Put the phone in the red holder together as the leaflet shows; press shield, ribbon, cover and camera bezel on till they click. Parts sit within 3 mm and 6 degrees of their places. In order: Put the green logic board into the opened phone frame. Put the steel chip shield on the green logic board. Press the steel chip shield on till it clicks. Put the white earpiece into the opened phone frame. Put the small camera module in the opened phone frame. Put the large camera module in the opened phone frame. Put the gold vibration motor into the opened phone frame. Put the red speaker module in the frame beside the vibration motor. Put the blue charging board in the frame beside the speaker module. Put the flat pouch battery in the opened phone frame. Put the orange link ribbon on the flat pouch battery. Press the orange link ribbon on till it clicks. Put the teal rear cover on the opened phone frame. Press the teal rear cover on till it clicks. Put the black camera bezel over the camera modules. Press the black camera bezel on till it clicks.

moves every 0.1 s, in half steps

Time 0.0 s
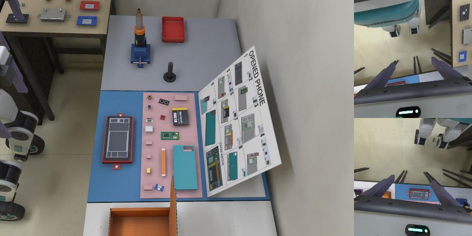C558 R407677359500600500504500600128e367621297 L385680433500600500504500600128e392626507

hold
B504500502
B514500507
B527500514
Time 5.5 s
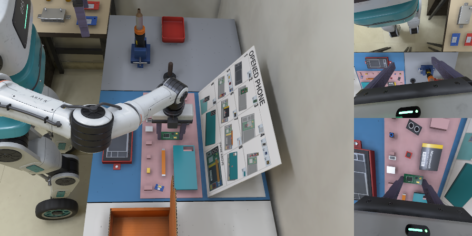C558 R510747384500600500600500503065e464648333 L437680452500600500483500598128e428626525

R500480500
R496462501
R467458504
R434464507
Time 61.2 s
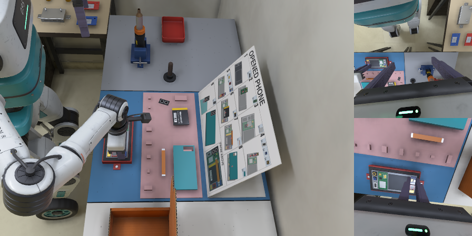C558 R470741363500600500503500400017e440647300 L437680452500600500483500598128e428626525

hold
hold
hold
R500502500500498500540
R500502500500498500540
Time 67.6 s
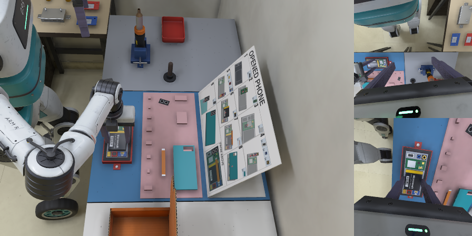C558 R465740375500600500600500503057e448647307 L437680452500600500483500598128e428626525

R500500500500498500500
R500502500
hold
R500504500
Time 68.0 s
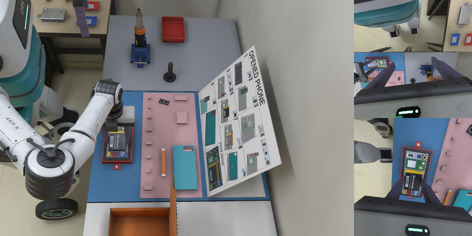C558 R465741375500600500600500503057e448647307 L437680452500600500483500598128e428626525

R500506500
R500506500
hold
hold
R500502498500500500510
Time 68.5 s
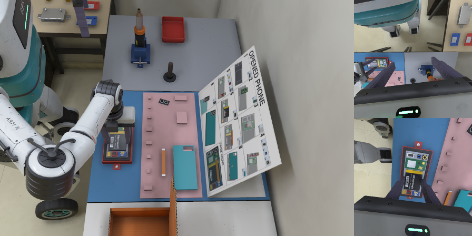C558 R465742375500600500600500503057e448648307 L437680452500600500483500598128e428626525

R500502498500500500505
hold
hold
hold
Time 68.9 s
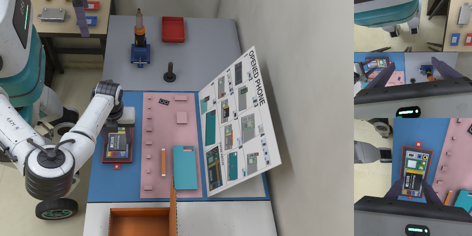C558 R465742375500600500600500503062e448648307 L437680452500600500483500598128e428626525

hold
R500500500
R500490500
R504478499
R526474489
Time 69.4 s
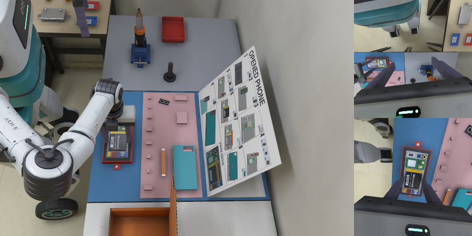C558 R466739375500600500600500504062e448647306 L437680452500600500483500598128e428626525

R551480481
R570490471e497486496
R583496465
R590500462
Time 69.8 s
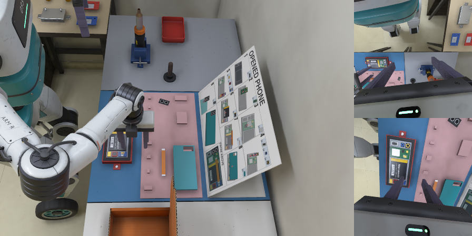C558 R482736368500600500600500503062e447645306 L437680452500600500483500598128e429626525

R588504461
R588510463
R583516465
R564522474
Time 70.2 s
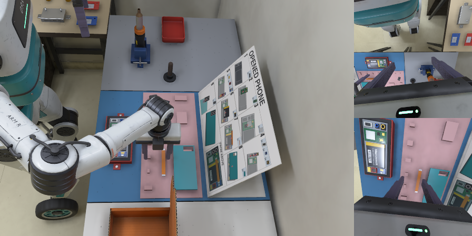C558 R499738360499600500600501503062e450647309 L437680452500600500483500598128e428626525

R541524483
R521514493
R506504497
hold
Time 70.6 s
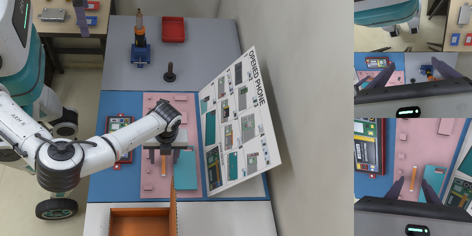C558 R505742358500600500600500503062e452648311 L437680452500600500483500598128e428626525

hold
R500500500500502500460
R500502502500502500460
R500502502500500500460
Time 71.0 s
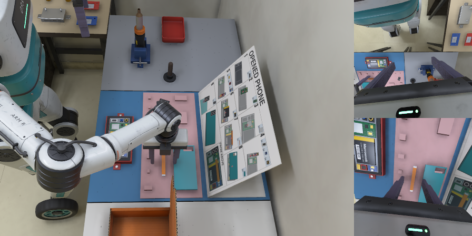C558 R505742358500600500600500503052e452648311 L437680452500600500483500598128e428626525

hold
R500500500500500500478
hold
R500506500
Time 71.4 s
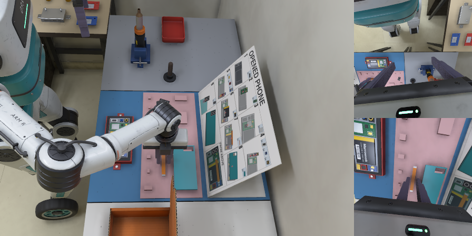C558 R505742358500600500600500503022e452648311 L437680452500600500483500598128e428626525

R500512500
R500512500
R500510500
R500506500
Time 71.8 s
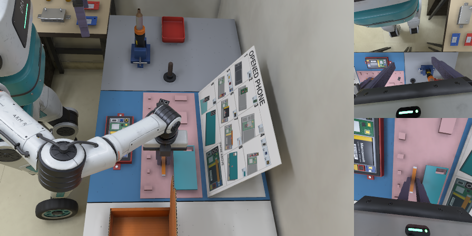C558 R505744358500600500600500503019e452649312 L437680452500600500483500598128e428626525

hold
hold
R500500500500500500488
hold
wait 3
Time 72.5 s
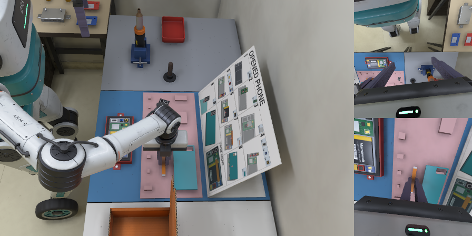C558 R505745358500600500600500503011e452650312 L437680452500600500483500598128e428626525

hold
R500498500
R500488500
R496476501500500500504
R474468513
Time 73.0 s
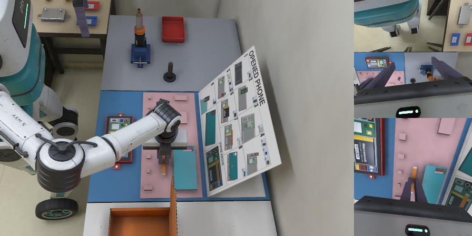C558 R504742358500600500600500503011e452649311 L437680452500600500483500598128e428626525

R450468524
R427476535e484478484
R411484545
R403492548
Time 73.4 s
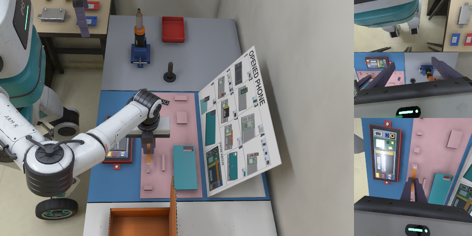C558 R492737365501600500600499503011e448645308 L437680452500600500483500598128e428627525

R403500548
R416510541
R433516533
R463518519
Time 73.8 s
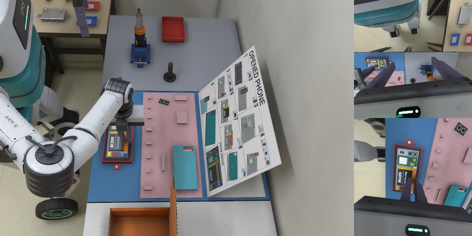C558 R471738375501600500600499503011e449645308 L437680452500600500483500598128e428626525

R489514507
R500508500
hold
hold
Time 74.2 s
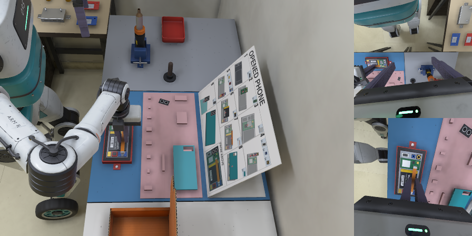C558 R470740376500600500600500503011e449646308 L437680452500600500483500598128e428626525

hold
hold
R500502500500502500500
hold
R500504500
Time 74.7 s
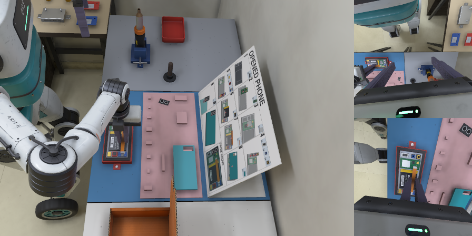C558 R470740376500600500600500502011e449647308 L437680452500600500483500598128e428626525

hold
R500502500
R500502500
hold
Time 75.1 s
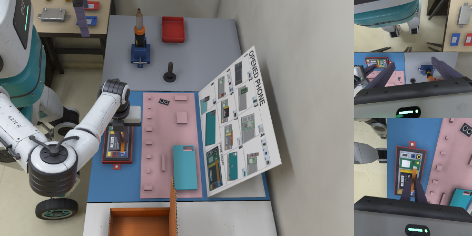C558 R470741376500600500600500502011e450647309 L437680452500600500483500598128e428626525

hold
R500500500500500500540
R500500500500500500540
R500500500500500500540
R500500500500500500537
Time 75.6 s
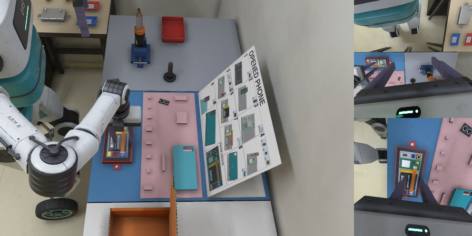C558 R470741376500600500600500502045e449647308 L437680452500600500483500598128e428626525

hold
hold
hold
R500492500
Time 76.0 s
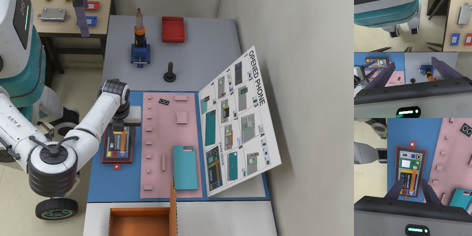C558 R470741376500600500600500502060e449647308 L437680452500600500483500598128e428626525

R500486500500504500500
R499486504500520500500
R497490508500536500500
R492494511498550500500
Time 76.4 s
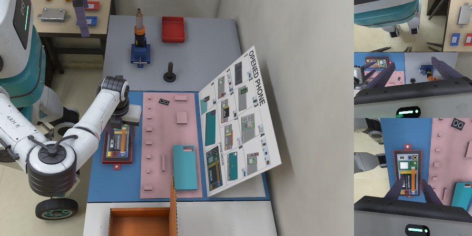C558 R469738377500600500598500482060e449646308 L437680452500600500483500598128e428626525

R490496515498560498500e511494511
R490498517498564498500e512496514
R490500517498564498500e514498516
R490504517500564498500
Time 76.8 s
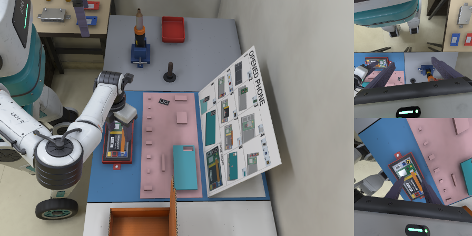C558 R467738381501600498579498439060e452646312 L437680452500600500483500598128e428626525

R492504517500562498500
R492508515500554500500
R494510513500542498500
R497508506500524498500
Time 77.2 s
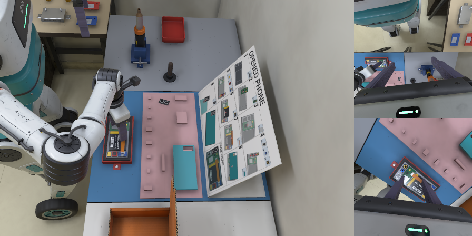C558 R465740384502600498551497414060e454648314 L437680452500600500483500598128e429626525

R498506502500508500500
R500512500
R500520500
R500528500
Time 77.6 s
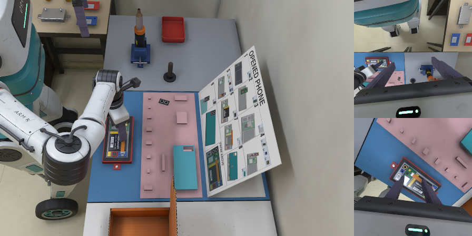C558 R465741384502600498550497413060e455649315 L437680452500600500483500598128e429626525

R500540500
R500542500
R500538498
R501524496500496502500
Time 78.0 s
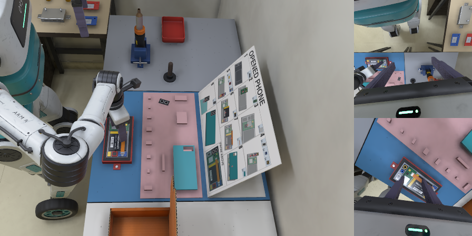C558 R465741384501600499550499414060e454649314 L436680452500600500483500598128e429626525

R501510496500494502500e498498498 Le498500500
R501508496500502500500e499494496
R501508496500512498500
R500508498500506500500
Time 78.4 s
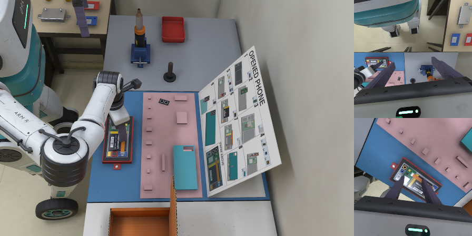C558 R465741384501600500548499412060e454648314 L437680452500600500483500598128e428626526

R500508500500496500500
hold
hold
R498494498500500502521
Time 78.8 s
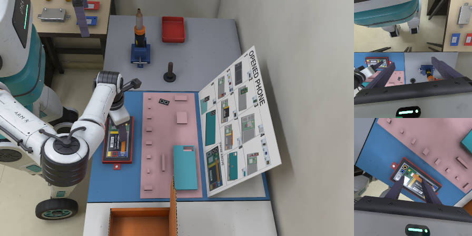C558 R465741384501600500550499413060e454648314 L437680452500600500483500598128e428626525

R504484497500496502500
R530478486500482500500
R556482471500466500500
R582488458500452500500
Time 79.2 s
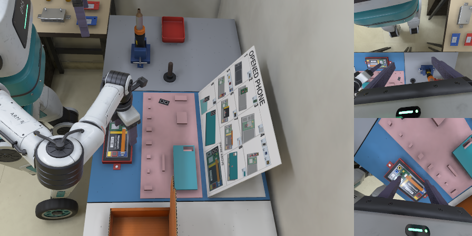C558 R474737379500600500565500424081e452646312 L437680452500600500483500598128e428626525

R597494452500444500500
R602498449500442500500
R600500449500440500500
R600502449500440500500e510498513
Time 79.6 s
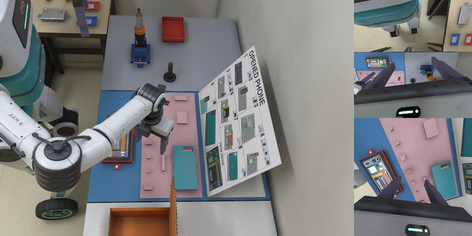C558 R496736368499600500591501459081e452647311 L437680452500600500483500598128e428626525

R602506449500440498500
R604508449500440498500
R597514450500444498500
R576518462498464498500
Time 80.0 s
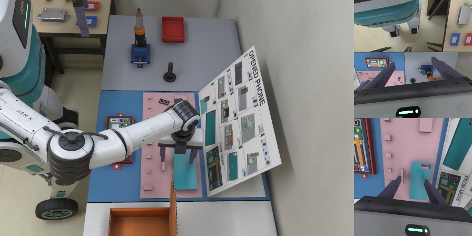C558 R518738356499600501600501499081e456649317 L437680452500600500483500598128e428626525

R550520474498484498500
R526514487
hold
hold
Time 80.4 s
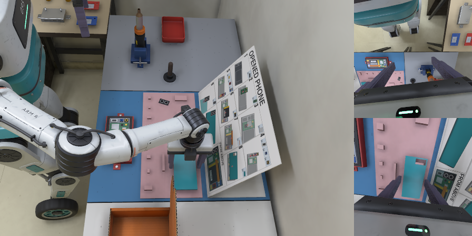C558 R522741354500600500600500503081e459652321 L437680452500600500483500598128e428626525

hold
R502506500
R502512500
R502514502
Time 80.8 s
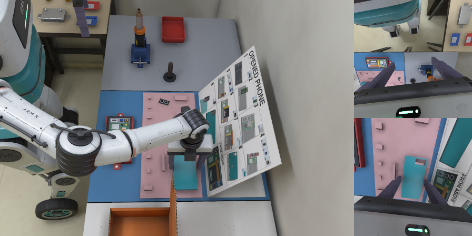C558 R523742354500600500600500503081e459652321 L437680452500600500483500598128e428626525

R502512502
R500508500
hold
hold
hold
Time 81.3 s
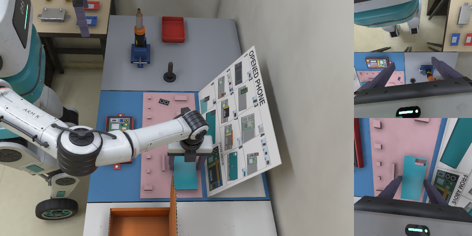C558 R523744354500600500600500503081e459653322 L437680452500600500483500598128e428626525

R500500500500500500486
hold
hold
hold
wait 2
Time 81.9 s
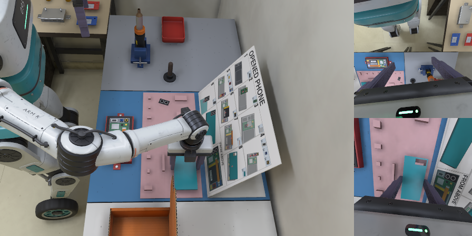C558 R523744354500600500600500503073e459653322 L437680452500600500483500598128e428626525

R500494500
R500482500
R485474506
R461470517
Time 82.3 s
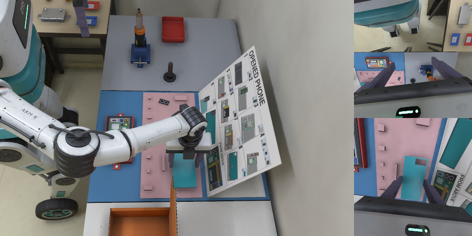C558 R520740355500600500600500503073e458651320 L437680452500600500483500598128e428626525

R436474528
R417480535
R404488540e472482464
R399492543e477482473
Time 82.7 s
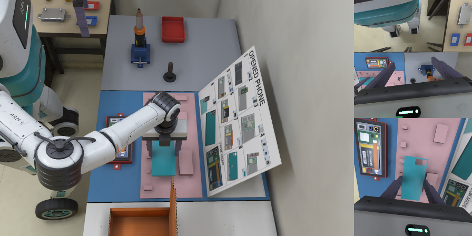C558 R504736362501600500600499503073e452647312 L437680452500600500483500598128e428626525

R399496543
R401498543
R402500541
R400504541
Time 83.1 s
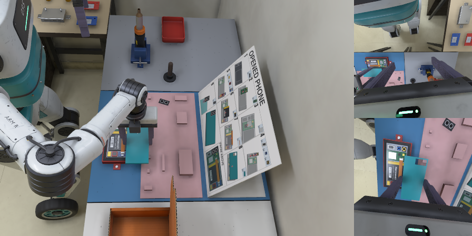C558 R480735373501600500600499503073e449646308 L437680452500600500483500598128e428626525

R408508538
R423512534
R446514523
R474514511
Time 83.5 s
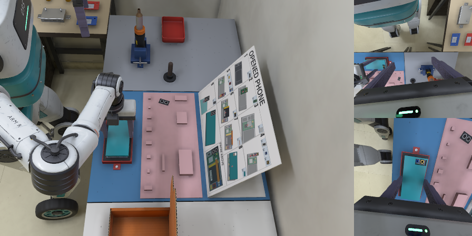C558 R465738379500600500600500503073e450647309 L437680452500600500483500598128e428626525

R496510503
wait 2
R500500500
hold
R500502500
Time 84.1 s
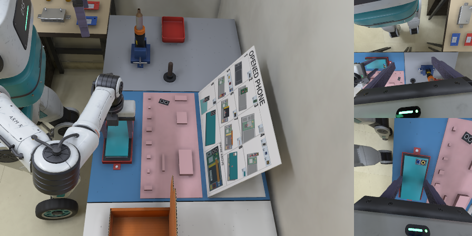C558 R465739380500600500600500503073e451648310 L437680452500600500483500598128e428626525

R500506498
R500508498
R500506500
R500504500
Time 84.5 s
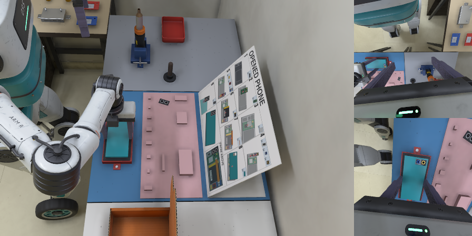C558 R465740379500600500600500503073e451648310 L437680452500600500483500598128e428626525

R500504500
hold
hold
R500502500500498500510
